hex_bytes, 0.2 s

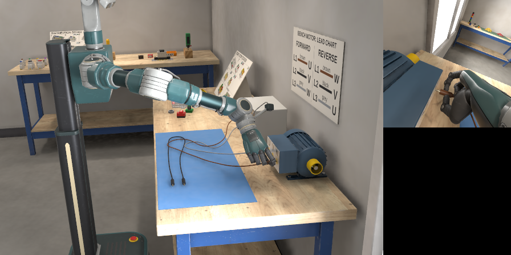R 244 620 1342, 34 94 2, 8 0 -100, 0, tips 19 36 105, 25 57 109, 7 45 63, -10 43 56, -22 41 51. Base. Camera 1502, -1 33 94, 100 4 0

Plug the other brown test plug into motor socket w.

8078067FE800800800FFE80581F7EC80C7D37E0800800800800800800800800800800800800
